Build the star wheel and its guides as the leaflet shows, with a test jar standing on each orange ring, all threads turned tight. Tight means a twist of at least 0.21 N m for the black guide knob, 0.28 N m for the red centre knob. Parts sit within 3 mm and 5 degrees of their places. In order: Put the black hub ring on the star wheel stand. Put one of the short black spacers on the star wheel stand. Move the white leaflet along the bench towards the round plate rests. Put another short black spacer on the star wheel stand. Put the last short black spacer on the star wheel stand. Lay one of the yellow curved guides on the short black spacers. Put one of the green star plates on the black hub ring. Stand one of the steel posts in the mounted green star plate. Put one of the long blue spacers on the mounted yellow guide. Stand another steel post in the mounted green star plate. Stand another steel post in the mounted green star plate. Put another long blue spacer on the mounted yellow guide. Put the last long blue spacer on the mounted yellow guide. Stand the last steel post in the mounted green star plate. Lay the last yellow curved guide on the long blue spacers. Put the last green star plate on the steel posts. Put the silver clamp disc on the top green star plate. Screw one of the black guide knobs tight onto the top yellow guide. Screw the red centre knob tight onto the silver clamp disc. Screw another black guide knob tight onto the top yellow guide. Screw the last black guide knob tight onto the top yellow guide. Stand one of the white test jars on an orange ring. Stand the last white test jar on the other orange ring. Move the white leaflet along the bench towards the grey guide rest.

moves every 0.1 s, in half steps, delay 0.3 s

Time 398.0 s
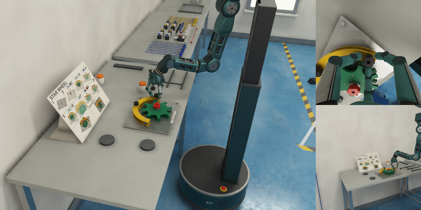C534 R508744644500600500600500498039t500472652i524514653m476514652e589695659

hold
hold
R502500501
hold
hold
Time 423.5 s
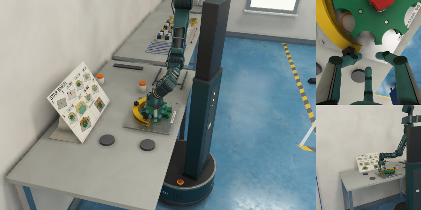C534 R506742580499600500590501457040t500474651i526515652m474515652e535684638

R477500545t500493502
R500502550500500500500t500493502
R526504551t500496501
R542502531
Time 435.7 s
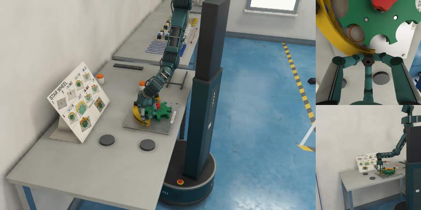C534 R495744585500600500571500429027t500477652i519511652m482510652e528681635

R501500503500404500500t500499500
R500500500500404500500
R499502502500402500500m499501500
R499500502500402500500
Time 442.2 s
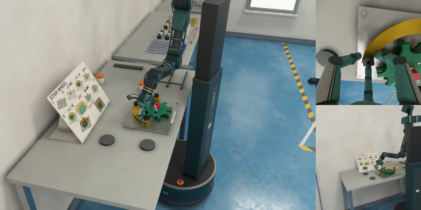C534 R495744585500600499560500580039t500472652i524514652m476514652e533693659

R500500500500504500500t500504500i496498500m504498500
R500500500500510500500t500499500i496498500m504498500
R500500500502536501500i500500499m504498500
R500500500502566501500t500507497i492495496m507496496
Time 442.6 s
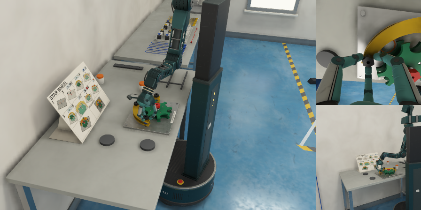C534 R495744585500600499562500579029t500477652i520511652m481511652e533693660

R500500500500582500500t500514495i485491492m515492492
R498500499500584500500t500519492i479488488m521488487
R498500499500586500500t500516493i482490490m519489489
R500498500500582500500t500516492i480489488m521488487
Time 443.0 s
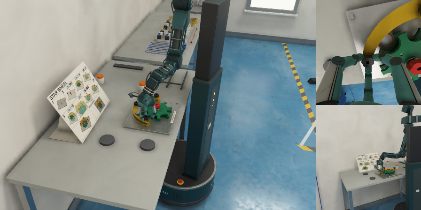C534 R495744586500600500584500555023t500478652i517510651m483510652e534692657

R500498500500554500500
Ri480489488
Rm520489488
hold
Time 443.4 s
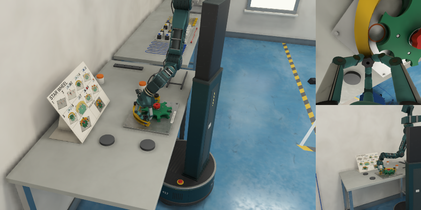C534 R495744586500600500600500501022t500480651i516509651m484509651e533690650

hold
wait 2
R499496497
hold
hold
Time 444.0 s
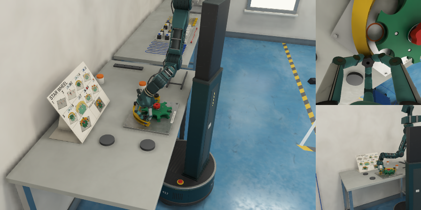C534 R495744585500600500600500499022t500480651i516509651m484509651e533689648

Rt500508497i489494495m511494495
Rt500499500i499500500m501500500
Ri501500500m499500500
Rt500499500i501500500m499501500
Rt500498499i501500499m499501499
Rt500497500i501501499m498501500
Rt500491500i508504499m491505500
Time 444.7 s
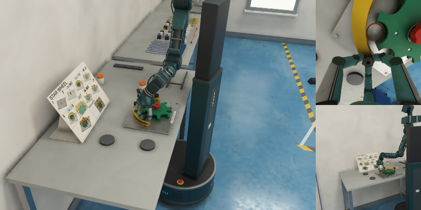C534 R495744585500600500600500498026t500478652i518511652m482510652e532689648

Rt500486501i514508500m487508501
Rt500482501i517510501m484509501
Rt500484500i515509501m485509500
Rt500490500
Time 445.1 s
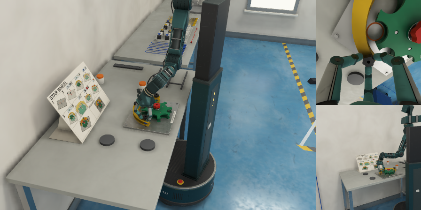C534 R495744585500600500600500497033t500474652i521512651m479512652e532689647

Rt500495500
hold
Rm499501500
hold
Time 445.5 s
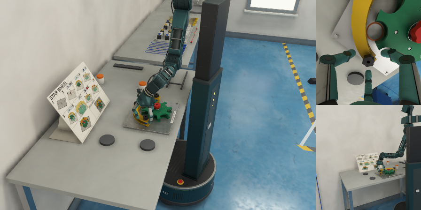C534 R495744585500600500600500497073t500454652i539522652m462522653e532689647

hold
R498486503
R496464507500502500500
R481452525500506500500
R456456555500512500500
R438470579503516499500
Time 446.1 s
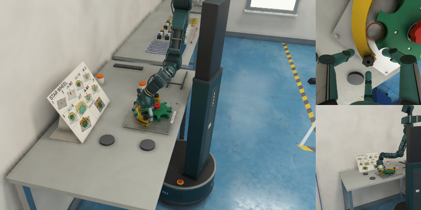C534 R495743585500600500600500497077t500453653i541523652m459523652e532689648

R428482589503520499500
R427492591501520498500
R429496592500520500500
R431496593502520501500
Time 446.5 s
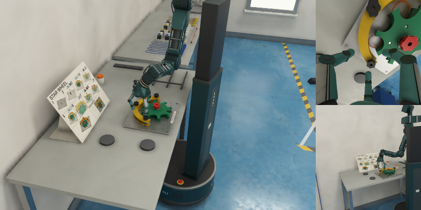C534 R487734595500600500599500489077t500453653i541523652m459523652e530690652

R431496593502520501500
R431498593503520499500
R431498593502520501500
R431496593502518501500
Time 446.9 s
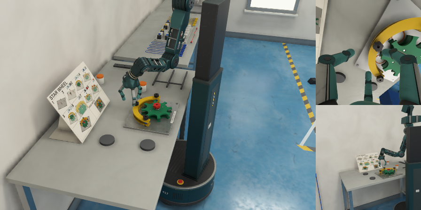C534 R472733615501600500597499475077t500453653i541523652m459523652e527692660

R432498594502518501500
R432496594502520501500
R435496594502520501500
R434496595502520501500
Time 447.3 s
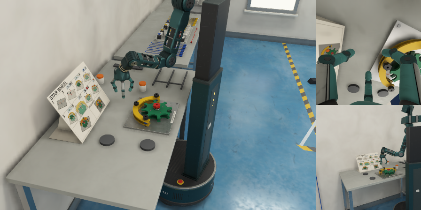C534 R457732634502600501592499461077t500453653i541523652m459523652e523693666

R436498596502518501500
R436496596501518503500
R437496598501518503500
R437496598502520501500
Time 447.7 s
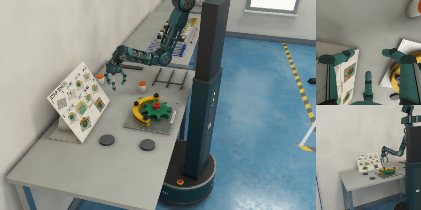C534 R443732654502600501586499448077t500453653i541523652m459523652e516691670

R439496599502520501500
R440498597501518503500
R441500600501518503500
R443504596501518503500
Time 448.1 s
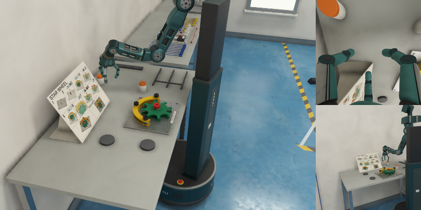C534 R430731675501600501578499437077t500453653i541523652m459523652e506688675

R447510594499516502500
R458522578499514502500
R472532549
R487530523502504501500
